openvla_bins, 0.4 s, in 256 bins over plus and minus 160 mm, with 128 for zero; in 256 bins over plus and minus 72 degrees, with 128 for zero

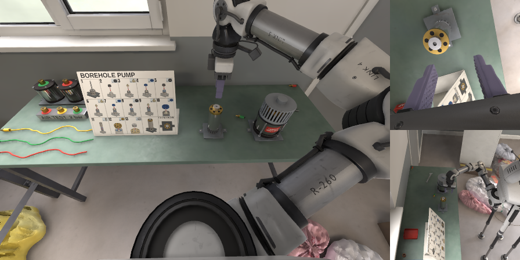R 83 -143 513, 0 62 78, -9 78 -62, 50. Base. Camera 596, 0 -63 -77

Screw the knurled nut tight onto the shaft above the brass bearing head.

done
